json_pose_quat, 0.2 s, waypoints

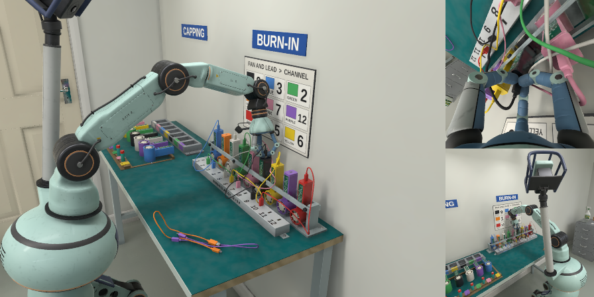R 608 -74 162, -3 -32 -95, 97 21 -10, 4, tips 0 -11 133, 7 2 129, -4 10 132. Base. Camera -134 -1077 683, 45 81 -37, 87 -49 -1
{"arm": {"position": [0.608, -0.074, 0.162], "rotation": [0.091, 0.615, 0.772, -0.135], "gripper": 0.004, "thumb": [0.000, -0.011, 0.133], "index": [0.007, 0.002, 0.129], "middle": [-0.004, 0.010, 0.132]}, "base": [0.000, 0.000, 0.000]}

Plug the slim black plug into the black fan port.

{"arm": {"position": [0.607, -0.076, 0.159], "rotation": [0.089, 0.615, 0.772, -0.136], "gripper": 0.000, "thumb": [0.000, 0.002, 0.124], "index": [-0.001, -0.001, 0.123], "middle": [0.008, -0.005, 0.120]}}
